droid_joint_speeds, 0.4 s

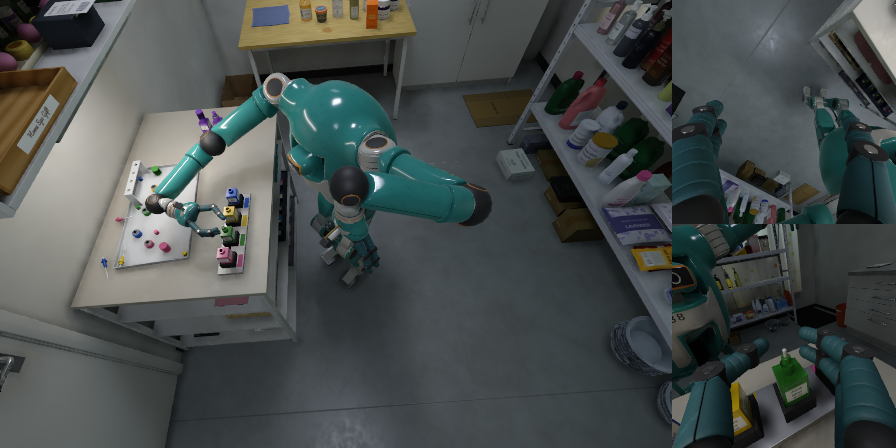R joints 69 36 -42 49 142 -99 3, 495 -67 983, -48 87 -11, 88 47 -12, 33, tips 0 -25 145, 12 24 147, -12 25 147. L joints 108 108 -59 113 -58 114 -51, 309 388 1193, 0 0 -100, 0 -100 0, 126, tips 0 75 145, 12 -74 147, -12 -74 147. Torso joints 465. Base. Camera 551 645 1874, -32 -41 -85, -73 68 -5

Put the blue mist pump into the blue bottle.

[0.21, 0.29, -0.18, 0.55, -0.37, 0.28, 0.35, 0.74, 0.000, 0.000, 0.000, 0.000, 0.000, 0.000, 0.000, 0.000, 0.000, -0.01, 0.00, -0.01, 0.00, 0.00, -0.01, 0.00, 0.00, 0.000, 0.000, 0.000, 0.000, 0.000, 0.000, 0.000, 0.000, 0.000, 0.001, 0.000, 0.000, 0.000]
